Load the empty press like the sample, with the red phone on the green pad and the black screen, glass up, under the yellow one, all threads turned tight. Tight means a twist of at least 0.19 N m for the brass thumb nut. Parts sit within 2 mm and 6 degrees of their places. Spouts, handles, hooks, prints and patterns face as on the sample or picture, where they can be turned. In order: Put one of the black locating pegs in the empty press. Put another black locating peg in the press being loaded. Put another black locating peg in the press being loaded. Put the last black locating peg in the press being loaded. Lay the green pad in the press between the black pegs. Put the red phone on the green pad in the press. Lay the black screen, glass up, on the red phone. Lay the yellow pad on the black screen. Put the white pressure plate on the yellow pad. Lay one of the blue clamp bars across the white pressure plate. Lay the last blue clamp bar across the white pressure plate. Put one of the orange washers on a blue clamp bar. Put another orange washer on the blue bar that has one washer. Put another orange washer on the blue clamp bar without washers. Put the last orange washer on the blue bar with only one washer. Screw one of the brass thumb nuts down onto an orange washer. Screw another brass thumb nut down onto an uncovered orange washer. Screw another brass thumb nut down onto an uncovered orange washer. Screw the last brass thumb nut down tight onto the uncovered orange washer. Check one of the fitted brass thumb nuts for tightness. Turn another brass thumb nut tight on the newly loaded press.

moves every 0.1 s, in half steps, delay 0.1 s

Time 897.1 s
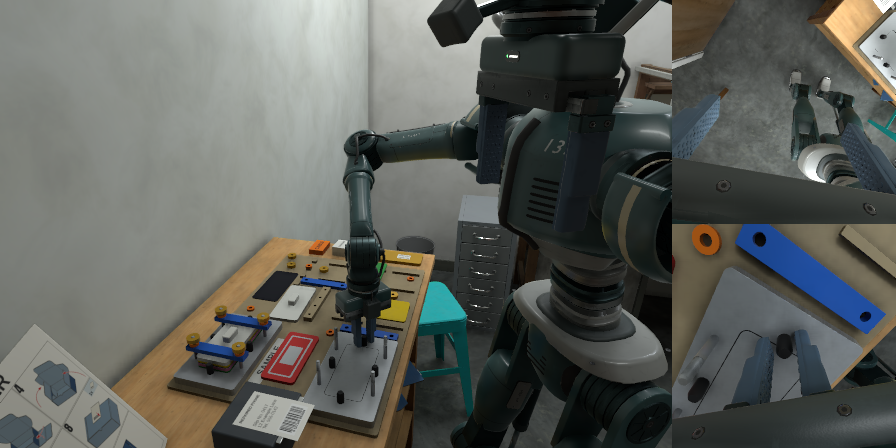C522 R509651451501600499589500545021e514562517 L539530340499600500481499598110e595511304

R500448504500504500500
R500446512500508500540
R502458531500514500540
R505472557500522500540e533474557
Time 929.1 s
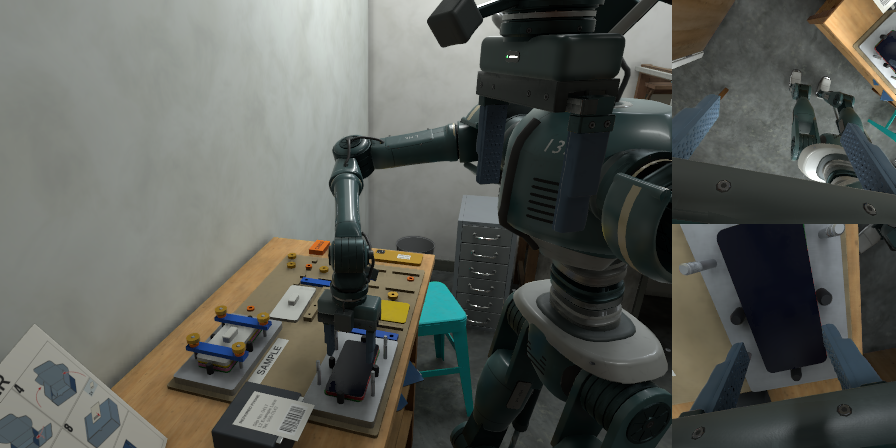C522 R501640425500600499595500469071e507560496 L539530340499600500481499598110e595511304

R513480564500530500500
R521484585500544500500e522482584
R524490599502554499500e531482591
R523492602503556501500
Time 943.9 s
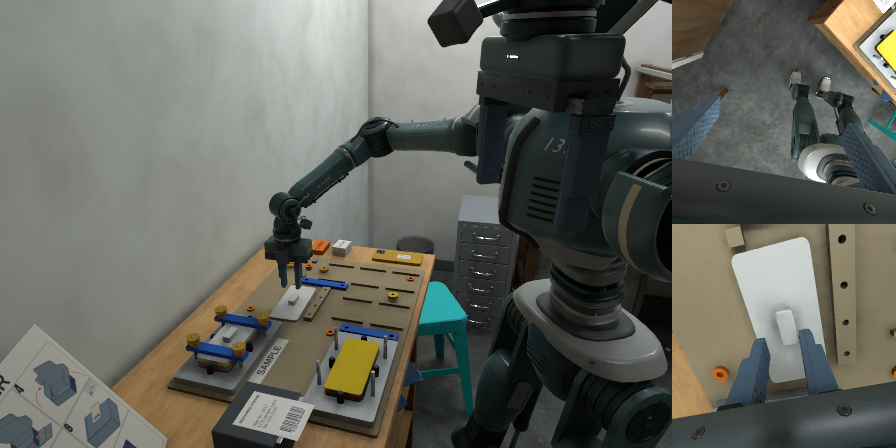C522 R465645499500600500596500472028e524556533 L539530340499600500481499598110e595510304

R502544496497500499500
R502532499
R500518500
hold
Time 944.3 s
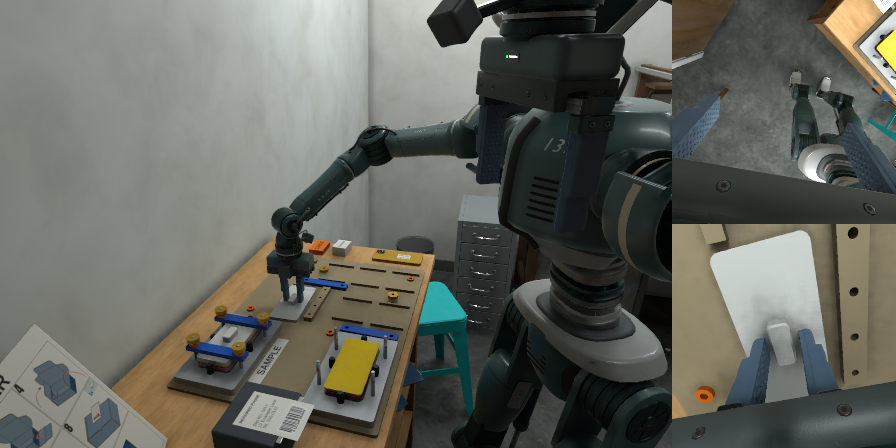C522 R466654498501600498596499472028e522561531 L539530340499600500481499598110e595510304

hold
hold
R500500500500500500485
hold
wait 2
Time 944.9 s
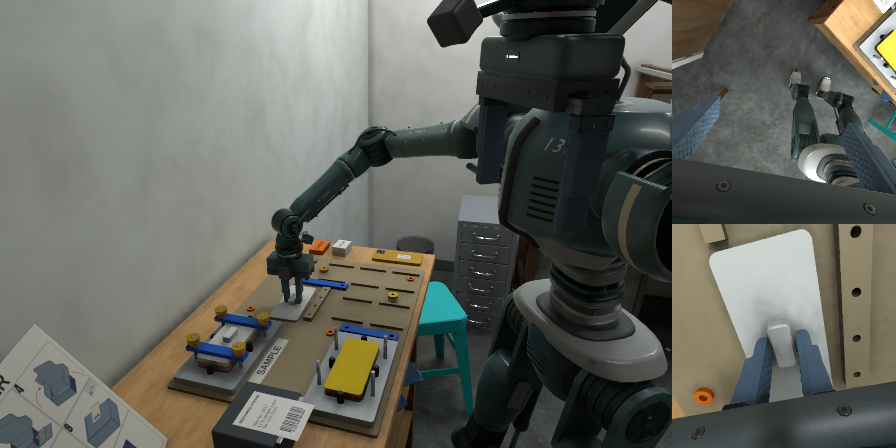C522 R466654498500600498596499472018e522562530 L539530340499600500481499598110e595510304

hold
hold
R502490499
R505472493
R512456477e500472509
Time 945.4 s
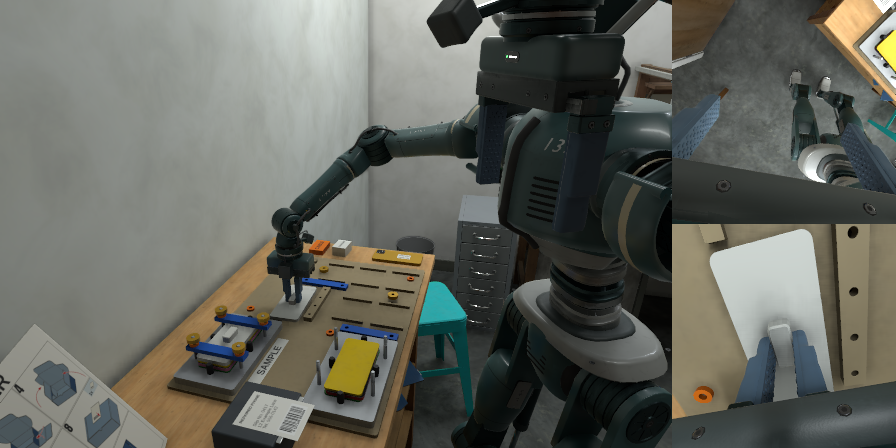C522 R466652498500600499596499472017e523560531 L539530340499600500481499598110e595510304

R523450452
R534452435502502499500
R542452423
R543456418
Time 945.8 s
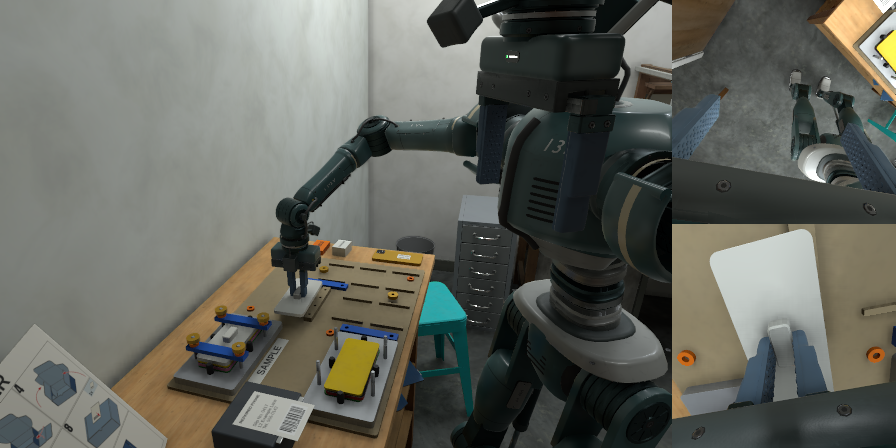C522 R472643487500600499596499472017e523556532 L539530340499600500481499598110e595511304

R546458414
R547464413500502500500
R546466412e479486471
R548472411e473488460
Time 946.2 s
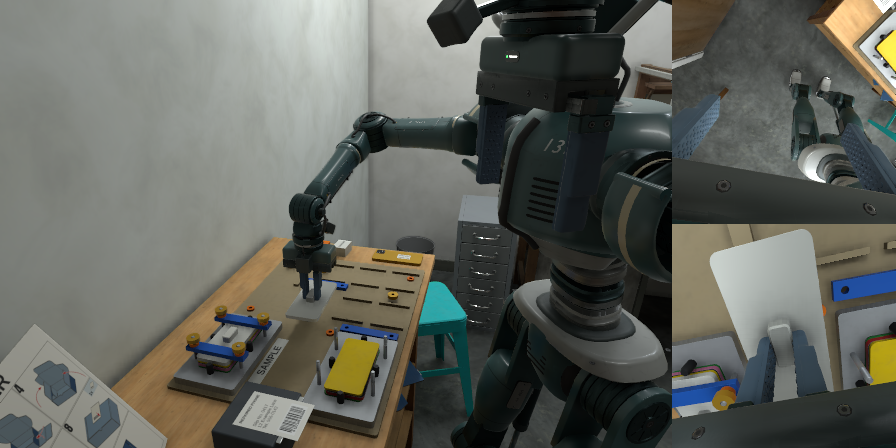C522 R482634469500600500596500471017e520552529 L539530340499600500481500598110e595511304

R547476409e471490452
R550482410e470494448 Le498504501
R549488408497502499500e470500439
R549502412e471508433
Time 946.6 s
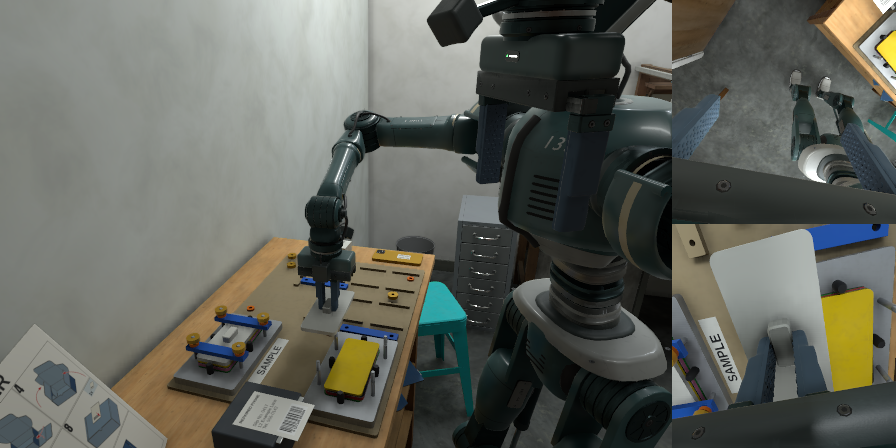C522 R494629447501600500595499470017e512551516 L539531340499600500481499598110e595511304

R546514414
R540534429500500500500
R528546447500502500500
R516550468
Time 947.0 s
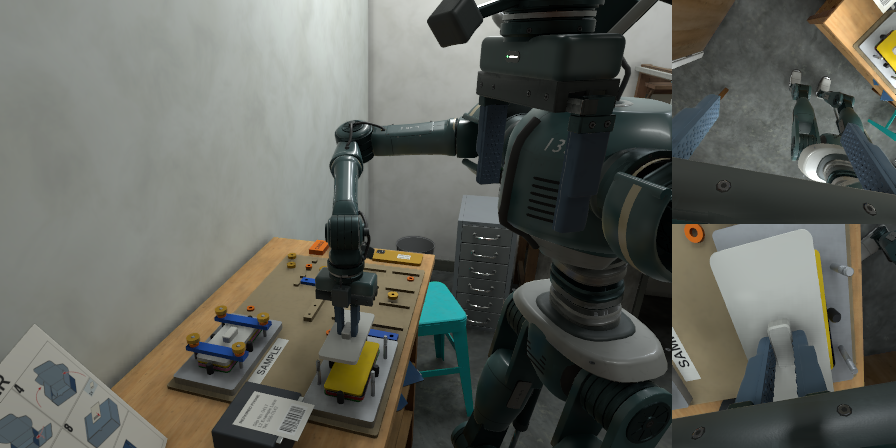C522 R501634433501600500595499470017e508553505 L539530340499600500481499598110e595511304

R507544484
R504530495
hold
hold
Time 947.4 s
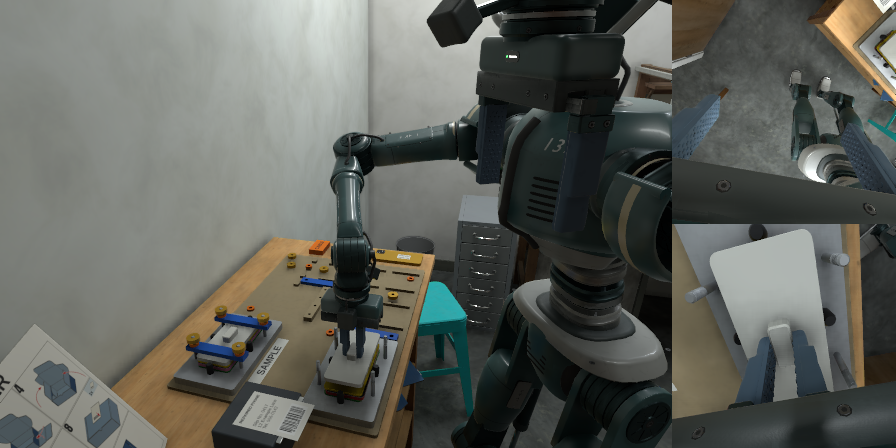C522 R503642429501600500595499469017e507559499 L539530340499600500481499598110e595511304

hold
hold
R498510501
R497520499498500501500
R499522498
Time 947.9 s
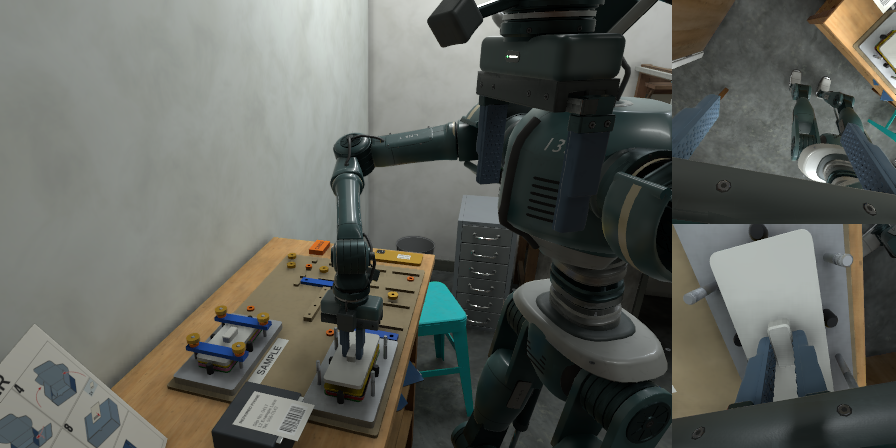C522 R503644430501600499595499469017e508560499 L539530340499600500481499598110e595511304

R500518500
R500510500
hold
hold
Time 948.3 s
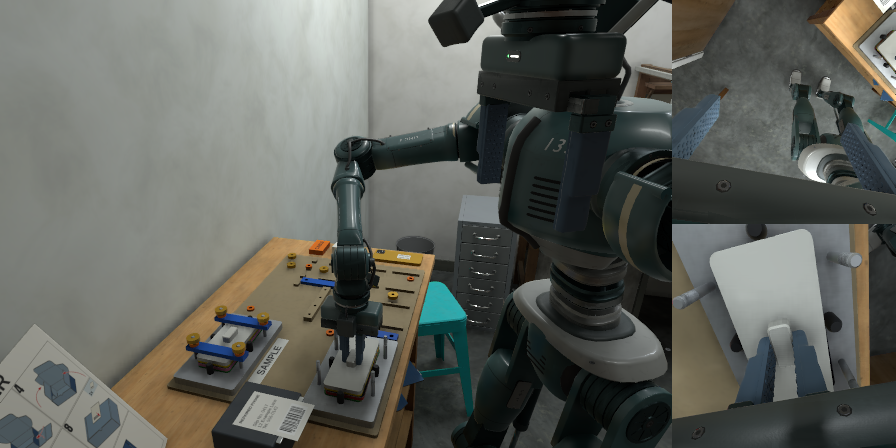C522 R503646429500600499595499469017e508561499 L539530340499600500481499598110e595511304

R500502500
R500500500500500500510
R500500500500500500508
hold
hold
